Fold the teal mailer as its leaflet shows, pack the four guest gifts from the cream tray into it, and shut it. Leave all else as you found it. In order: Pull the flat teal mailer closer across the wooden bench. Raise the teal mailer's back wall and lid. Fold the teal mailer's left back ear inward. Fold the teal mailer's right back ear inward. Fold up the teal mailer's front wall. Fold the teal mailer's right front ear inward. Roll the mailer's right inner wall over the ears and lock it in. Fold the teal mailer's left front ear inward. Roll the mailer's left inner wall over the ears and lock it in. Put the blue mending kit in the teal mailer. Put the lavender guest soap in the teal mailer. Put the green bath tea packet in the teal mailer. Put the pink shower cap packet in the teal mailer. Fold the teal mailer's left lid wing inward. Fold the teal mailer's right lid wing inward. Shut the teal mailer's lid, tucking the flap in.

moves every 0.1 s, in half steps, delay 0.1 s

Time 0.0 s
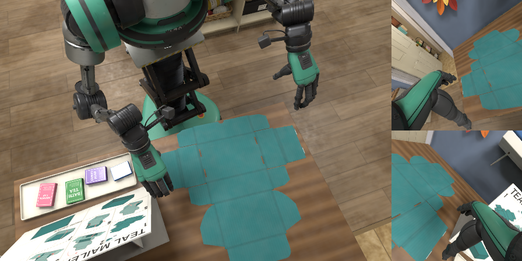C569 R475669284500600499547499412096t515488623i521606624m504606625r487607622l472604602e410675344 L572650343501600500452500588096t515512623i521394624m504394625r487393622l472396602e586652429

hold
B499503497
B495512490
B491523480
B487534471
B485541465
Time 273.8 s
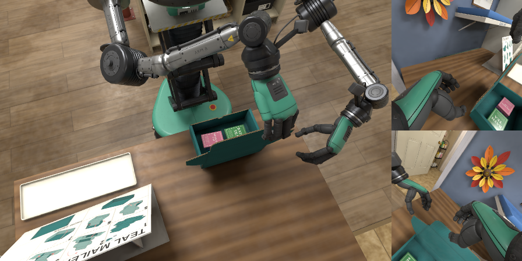C569 R546622304506599489548487413029t515525625i521569625m504569625r488570622l473572610e457619341 L581660304429571506508500600046t515484624i521423626m504422625r488422621l473420609e596632406

R499556503t500503500i500499500m500499500e482522504
R499560503t500499500i500499500m500498500
R499560503
R499552503t500501500i500498500m500498500r500497500l500497500
R500538504t500505500i500495500m500495500r500494500l500495500
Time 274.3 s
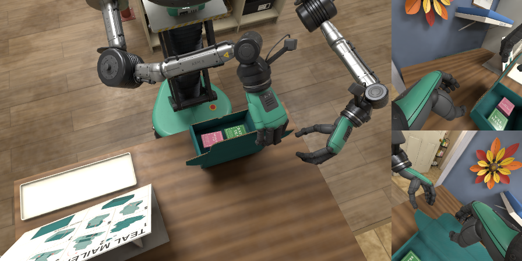C569 R545636305506599489548487413025t515527624i521567625m504567625r488567622l473569610e453624342 L581660304429571506508500600046t515484624i521423626m504422625r488422621l473420609e596632406

R499522503t500505500m500495500l500495500
R498508501t500504500i500495500m500495500r500494500l500494500
Rt500504500i500495500m500495500r500494500l500494500
R500500500t500504500i500495500m500495500r500494500l500494500 L497500499
Rt500504500i500495500m500495500r500494500l500494500 L495500498
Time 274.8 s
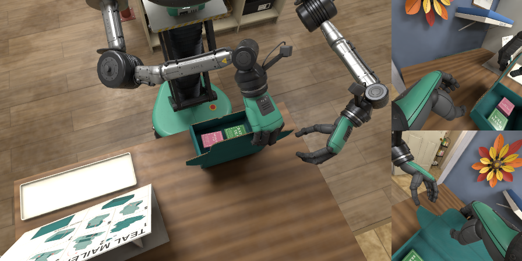C569 R545640305506599489548487413011t515534624i521560626m504560625r488558622l473560610e452627344 L581660304429571506508500600046t515484624i521423626m504422625r488422621l473420609e596632406

Rt500504500i500494500m500495500r500494500l500494500 L490498498
Rt500504500i500494500m500495500 L487498495
Rt500505500i500494500m500495500 L484498494
Rt500501499i500498499m500500499r500498499l500497499 L481498493
Rt501514494i500491496m500498498r500497500l500497500 L480498494
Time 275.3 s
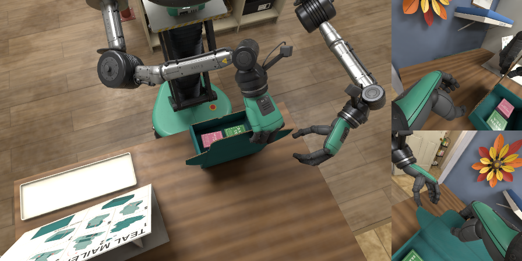C569 R545640305506599489548487413000t515538625i521554627m504552626r488551622l473553610e452626344 L578660303429571506508500600046t515484624i521423626m504422625r488422621l473420609e595632405

R500502500t503527487i499484492m500495496 L480500494
R500506500t504537481i499482490m501492496 L484500494
R498512501t504535482i498482490 L487498495
Ri498479489m501492497r501494497l500498499
Rt503531484i500478489m500491496
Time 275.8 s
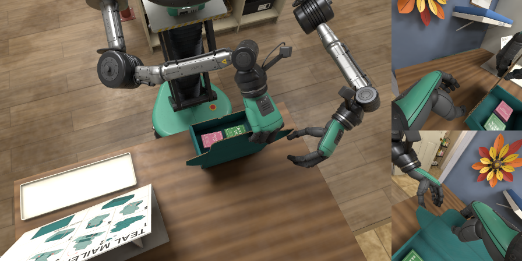C569 R545641305506599488548487413000t516542623i520554626m505552624r487549623l473551610e452627344 L574660301429571506508500600046t515484624i521423626m504422625r488422621l473420609e594633404

Ri498477489
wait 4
L502500499
hold
L501500497
hold
hold
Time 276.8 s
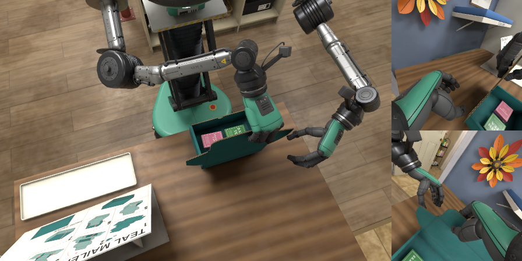C569 R545641305506599488548487414000t516541623i522554626m504551624r487548622l473549609e451627344 L574660301429571506508500600046t515484624i521423626m504422625r488422621l473420609e594633404

hold
L494500516t500503500i500497500m500497500r500497500l500497500
L489500532497498499500
L482500542
L478500542
L471502536
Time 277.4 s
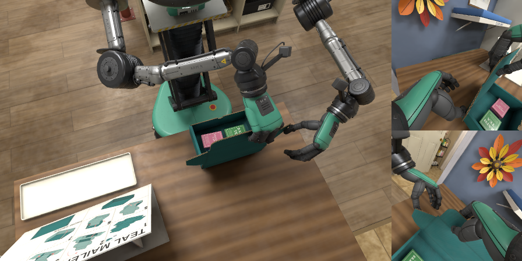C569 R545641305506599488548487414000t516541623i522554626m504551624r487548622l473549609e451627344 L571660307430571504507501600050t515484624i521420626m504420625r488420621l473417609e596636410

L465502530t501504500
L462502522t501505500
L461500516t501506500
L473500508t501506500
Rt502531484m500491495r501494497 L488500503
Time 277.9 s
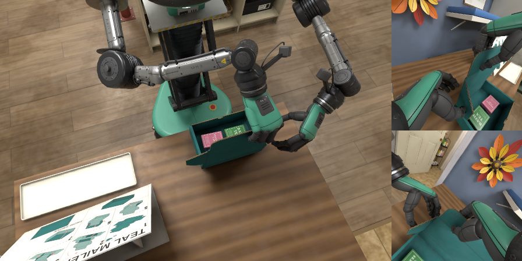C569 R545641305506599488548487413000t516541624i522554626m504551624r487548622l473549609e451627344 L563660313430571504507501600051t514486624i521420626m504420625r488420621l473417609e598639418

Lt502504501
hold
Lt503501501
L492498497501500506500t502496500i500504500m500504500r500503500l500504500
L479496497500504518500
L470496497499506522500t501495500i500504500m500505501r500504500l500504500
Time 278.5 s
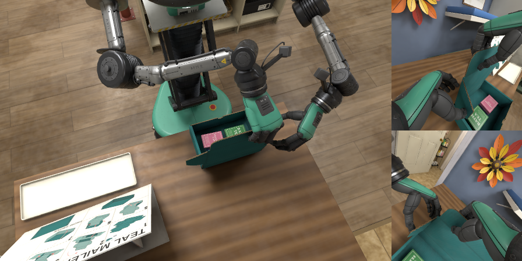C569 R545641305506599488548487414000t516541624i522554626m503551624r487548622l473549609e451627344 L562660313429570505507501600054t514490625i521420626m504420625r488420621l473418609e598639418

L467496496500502518500t501495500m500502501
L472498493500488509500t502495500i500504500m500504500r500504500l500504500e499508512
L476500496500472504500t502495500i500501500
Rt501530484m502491495 L481500498501466502500t503494499i500504499r500506500l500507500
L483498497501470502500t502493499i500503499r500505500
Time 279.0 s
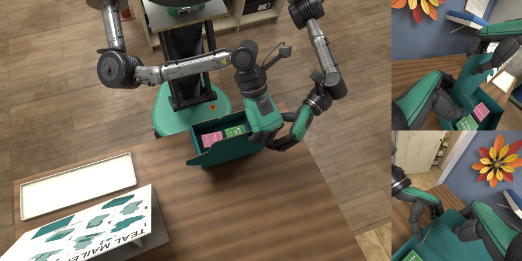C569 R545641305506599488548487414000t516541623i522554626m503551624r487548622l473549609e451627344 L555659312421561500502502600044t513485625i521426626m504426625r488426621l473424609e596642420

L486498493500478500500t502493499i500505499m500503499r500506500l500505500
L489500492499482498500l500503500
L491500491499484498500t502495500i500503500m500503500r500503500l500503500
L492500493500484500500t502495500i500503500m500502500r500503500
L492500493499486498500t502495500m500502500l500502500
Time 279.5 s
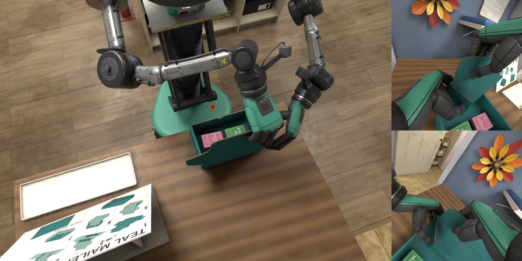C569 R545641305506599488548487414000t516541623i522554626m503551624r487548622l473549609e451627344 L552659310423562484482503598034t513479624i521431625m504430625r488433621l473431609e597644425

L492500493499486498500t502495500i500503500m500503500r500503500l500503500
L494500492499488498500i500503500m500503500
L495500494500492500500t502495499i500503500m500503500r500503500l500503500
L498500496500496500500t501495499i500503500m500503500r500503500l500503500
Lt502494499i500503500m500503500r500503500l500503500
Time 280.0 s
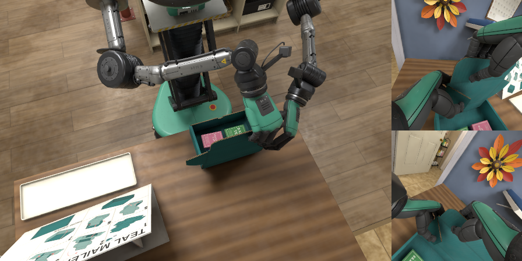C569 R545641305506599488548487414000t516541623i522554626m503551624r487548622l473549609e451627344 L550659308426562475471504596025t514475624i521435625m504434625r488437621l473435609e596645426

Lt501493499i500503500m500503500
Rt500530485i498477489m502490495 Lt502492498i500504499m500503499r500502500l500502500
Lt502491498i500505499m500503499r500503500l500502500
Lt501491498i500505499m500503500l500502500
Lt501491498i500505499m500503500
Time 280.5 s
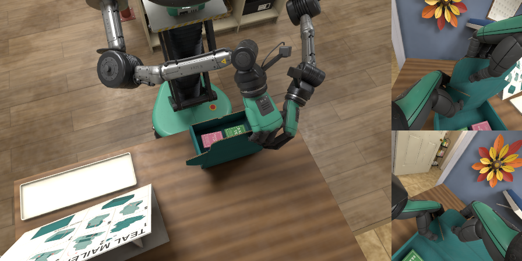C569 R545641305506599488548487414000t516541624i520554626m505551624r487548622l473549609e451627344 L550659308426562475471504596015t515469623i521439624m504438624r488440622l473438609e596645426

Lt501491498i499506498m500503499r500503499l500502500
Lt500491498i499508498m500504499r500503499l500503500
Lt500491498i499509498m500505499r500504499
L500500500i500509497
R499510498 Lt500491497i500510496m500506498r501504499l500502500
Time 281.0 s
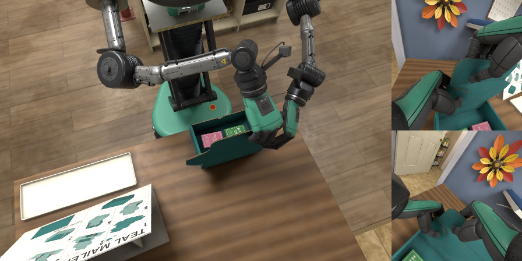C569 R545641305506599488549487414000t516541624i520553626m506551624r487547622l473549609e451627344 L550659308426562475471504596005t515462622i520442625m504441624r487442621l473442609e596645426

L500500500500498500500t501489496i500511496m500506498r501504498l500503500
L499500498500494500500t501488495
L498500496500492500500t501486495i499511496m501506498r500504498
L500500496499494498500t501484494i499512496m501506498r500503499
L500500496499496498500t501482493
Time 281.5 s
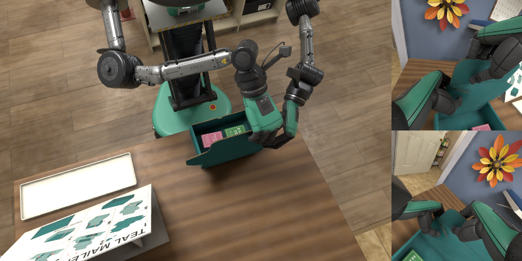C569 R545641305506599488549487414000t516541624i520553626m506551624r487547622l473549609e451627344 L550659307427562472467504594004t515463622i521444624m504444624r488444621l473444609e595646426

Rt500530485i499478489m499490494r502494496 Lt502480493i500512496m500506498
L499502498t501483494i500510496m500505498
Lt501488496i500507497m500504498r500502499
L499502498500502500500t500496498i499503499m500501499r500501500
L500502500501504502500t500500499i499500500m501500500r500501500l500501500
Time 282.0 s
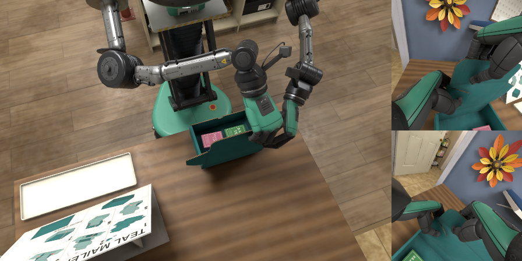C569 R545641305506599488548487414000t516541624i521553626m502550623r488548621l473549609e451627344 L551659307427562471466505594004t515463623i522445625m504444625r488444621l473444609e595646426

L501502502501506502500t500501500i499499500m500499500r500499500l500499500
L503502505501508502500
L503502507503510501500r500499500l500498500
L505502506503512501500t500501500i500499499m500499499r500498500l500497500
L508504507503514501500t500508500i500492499m500491499r501495499l500492500
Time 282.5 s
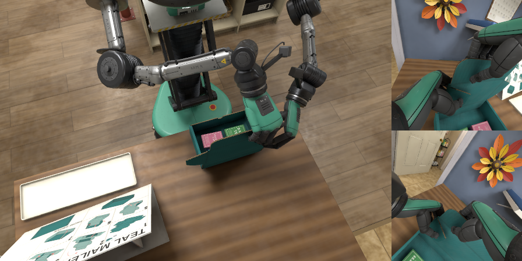C569 R545641306506599488548487414000t516540624i521553626m502550623r488547621l473549609e451627344 L551658308425561476473504596010t515466623i521441626m504441626r488442622l473442609e596645426

L508502507501514502500t500504500i500497499m500495499r500494499
Rm503490494r501495497 L510502506500516500500t500510500i500492499m500491499r500492499l500492500
L509500505500516500500t500507501m500496501r500492500l500493500e506488490
L512500501501518502500t500513501i500489500m500492501r500490501l500490500
L512500501501520502500i500495501m500497501r500495501l500493500
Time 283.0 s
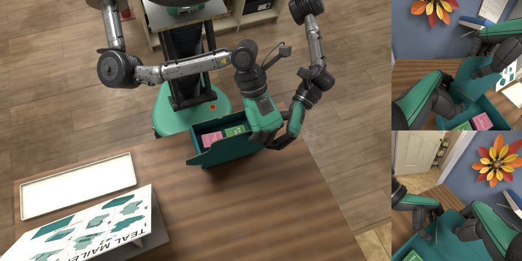C569 R545641305506599488548487413000t516541624i522553626m505550623r488548621l473549609e451627344 L552659310422561487486503599032t515478624i521431624m504431625r488431621l473431610e597643424

L514500498502526499500t500512500i500495501m500494500r500493501l500492500
L517500499501530497500t500507500i500499501m500497500r500497500l500496500
L522498499500528500500t500504500i500496500m500494500r500494500l500494500
L524500504499524498500t500498500
L534502506500508487500t500499500i500495500m500494500r500495500l500494500
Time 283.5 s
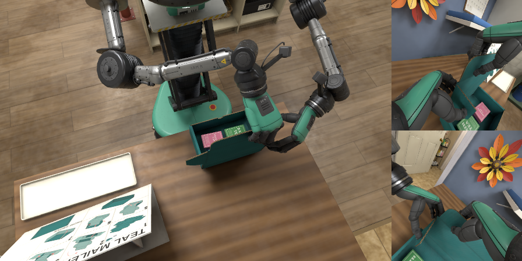C569 R545641305506599488548487413000t516541624i522553626m505551623r488548621l473549609e451627344 L557659311421561505508502600052t515490624i521423626m504423625r488423622l473421610e596641417

L541506507501494473500t500498500
L534504506501490478500
Lr500499500
hold
L499502498499500498500
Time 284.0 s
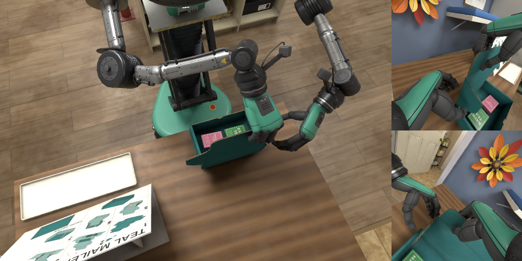C569 R545641305506599488548487413000t516541624i522553626m505551623r488548621l473549609e451627344 L564660313429571504507501600054t515488624i521419626m504419625r488419622l473416610e599637418

hold
hold
Rt499517493i498487494m500494497r500498499 L504498500t500499500m500501500r500504500l500503500
R500508500t500502500i500499500m500499500r500499500 L510496502t501491499i500504499m500502499l500504500
Rt500499500i500501500m500501500r500501500l500501500 L513496505502500499500t500497500i500502500m500502500r500502500l499500500
Rt500498500i501501500m500501500r500502500l500502500 L513496505t500493500i500504500m500502500r500501500l499502500
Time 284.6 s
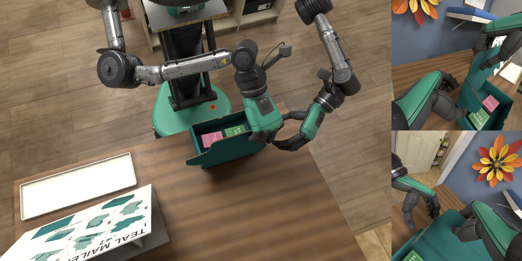C569 R545641305506599488548487413000t516540624i520554626m505551624r487548621l473549609e451627344 L564660313430571504507501600052t515486624i521420626m504419625r488421622l473419610e600637419

R500506500t500499499i500502499m500502499r500503500l500503500 L513496505501500497500t501485498i500509499m500506499
R500500500t500498500i500503500m500503500r500503500l500504500 L516494506t500498500i500502500m500501500
Rt500492500i500511500m500509501r501508500l499511501 L517492508t500505500i500499500m500501500
R498494501t499496500i500505500m500505501r500508500l500506500 L517490508501500497500t499505501i500500501m500501501r500503500
R498486501t499492500i500507499m500509501r500513500l500512500 L519486507500500496500t500499500i500501500m500500501r500505500l500505500
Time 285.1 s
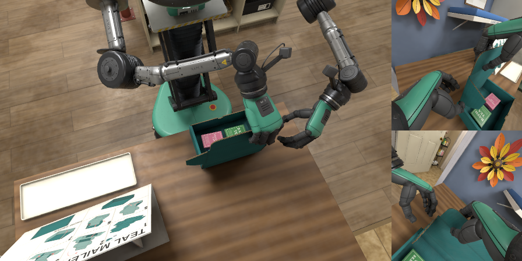C569 R545641305506599489548487413007t516536624i521559626m505555624r488552621l473554609e451627344 L568658315431572505507500600039t515478624i521425625m504423625r488422622l472420610e601636420

R498472501t499492500i500507500m499510501r500509500l498513500 L522478505499500494500t501487498i500507499m500502499
R498442501499500498500i500507500r500510500l499512500 L524464504497498493500t500499500i500502500m500504500l500502500
R497416499497498499500t500499500i500501500m499502500r500503500l500504500 L526450503496496486500t500494499i500505499m500504499r500504500l500504500
R493414499t500496500i500503500m500504500r500507500l501505500 L521436503494494483500t499503501i500501500m500501500r500502500l500501500
R482430495499498498500t500494500i500506500m500507500r500508500l501506500 L511428504492494479500t499502501i501500500m500501500r500503500l500503500
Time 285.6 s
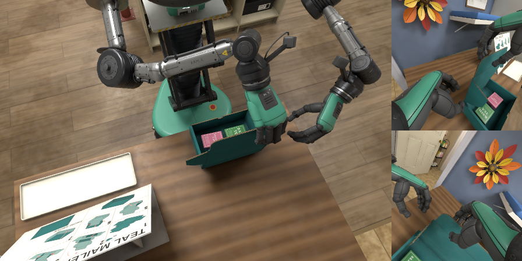C569 R545631305506599488549486414028t515526624i521569626m504568625r488567621l472570609e453623342 L574652316436577503505501600032t516475624i521429625m504427625r488427622l472425610e604633421

R443456478504496494500m500507500e456488490 L492418502493492475500t500492499i500504500m500503500
R400476456511494490500e412506495 L474406497492490468500t500501500i500500501m500501500
R360490438516494486500e383518504 L455404493491488462500t500498500i500501500
R347498428519492480500t500497500i500502500m500502500r500502500l500502500e377522516 L441414488492486460500t500505501i500498500m500502500
R356512424522492476500t500496500i500503500m500503500r500503500l500504500 L422438479494486459500
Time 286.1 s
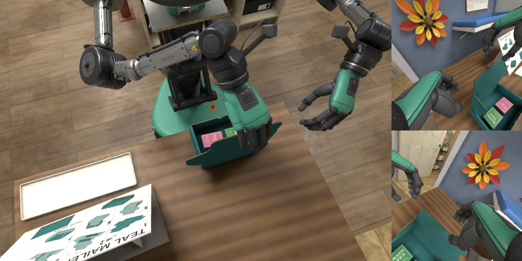C569 R528620298513599494551488415039t515520624i521574626m504574625r488575621l473576609e440621341 L572631315456590493499507600028t515473624i521431625m504428625r488430622l472427610e609623419

R378534425527490474500 L403460468494486459500
R402568427531488472500 L377476454496488460500
R419594432532488469500 L360484447498490463500
R447608452527490474500 L359492449498492472500e408466393
R474610473524492480500 L373502460498496481500e415472418
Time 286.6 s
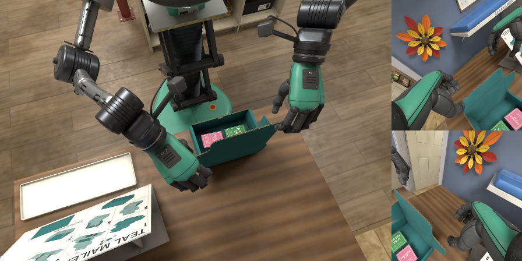C569 R500631281534592519557496418046t515516624i521577626m504577625r488578621l473580609e420628347 L547621306490599487491513599030t515476624i521430625m504431625r488430622l472427610e597616396

R493602490517494485500 L393506471499498487500
R500590496513496490500 L415510480498500492500
R502554499506498495500 L450504488
R500522500 L480502496
R501502502500500500500
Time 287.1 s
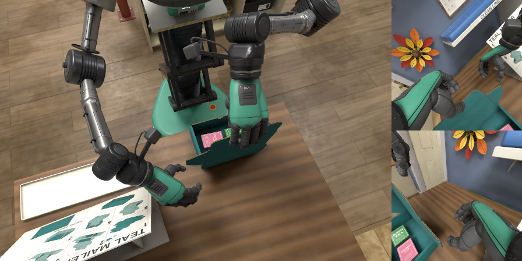C569 R496654277544583534561500421046t515516624i521577626m504577625r488578621l473580609e422635351 L523622298502599486490515598030t515476624i521430625m504431625r488430622l472427610e580611381

hold
hold
L500500500
hold
R500498500
hold
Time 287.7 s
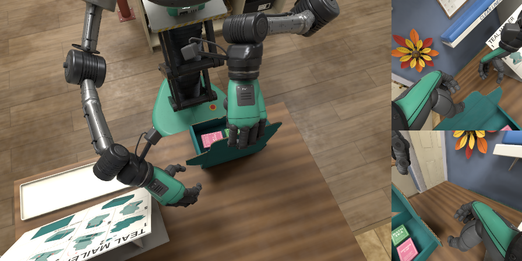C569 R497655277544583534561500421046t515516624i521577626m504577625r488578621l473580609e422635351 L523622298502599485490515598030t515476624i521430625m504431625r488430622l472427610e580612381

hold
hold
L500518500t500499500i500501500r500503500l500504499
R503502501 L500538500t500492499i500503500m500501500
R505504502501500497500 L501556502t500498500i500501500r500502500l500502500
R507504501 L501562502t500496499i500501500l500501500
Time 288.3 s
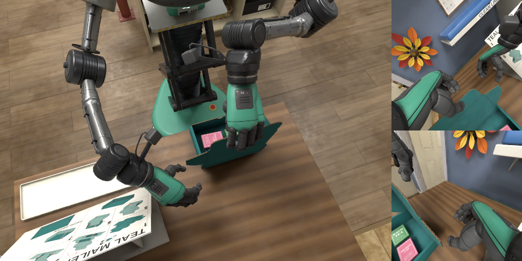C569 R497655277544583534561500421046t515516624i521577626m504577625r488578621l473580609e422635351 L523627298501599485490515598025t515472624i521432625m504431625r488433622l472431609e580613381

R507504501 L499562503t501488497i500506499m500504500
R507502501 L501554502t500498500i500504500r500503500l500503500
R505504502 L501540502t500499501i500504500m500504500r500505500l500505500
R505504502502500499500 L501524502t499502502i500502501m500504501l500505500
R506506504501500497500 L498510501t500499501i500503501m500504501r500505500l500505500e503498501
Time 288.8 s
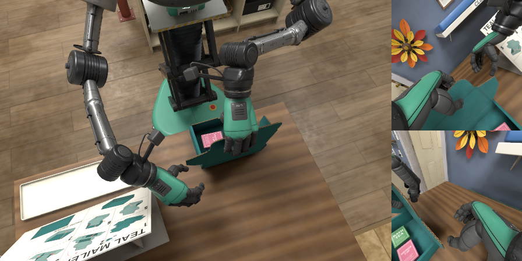C569 R499656277545582535561500421046t515516624i521577626m504577625r488578621l473580609e423636351 L523640298502599485490515598017t515468624i521436625m504436625r488436622l472434609e581620385

R506506504501500497500 Lt500497500i500504500m500505500r500505500l500505500
R506506504501498497500 Lt500495500i500506500m500506500r500505500l500505500
R508504503503498496500 Li500506500m500506500r500505500l500505500
R509506505503498496500 Lt500496500i500506500m500505500r500505500l500505500
R509506505503500496500 Lt500496500i500506500m500506500r500505500l500505500
